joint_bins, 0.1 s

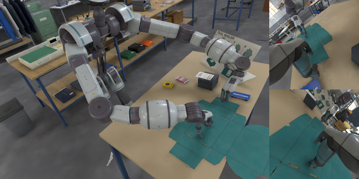R joints 75 24 -69 70 84 -54 -57, 801 10 822, 17 -1 -98, 6 100 0, 58, tips 19 4 153, 20 111 154, 8 55 93. L joints 83 38 -80 47 122 -73 -96, 802 316 820, 0 -6 -100, 4 100 -6, 27, tips 25 -25 133, 25 -91 135, 9 -55 93. Torso joints 516. Base. Camera 1049 -661 1673, -61 52 -60, 73 67 -17

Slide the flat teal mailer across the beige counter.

128 128 128 128 128 128 128 92 129 128 128 128 128 128 128 128 128 127 126 129 124 128 128 126 59 128 128 128 128 128 128 128 128 128 128 128 128 128
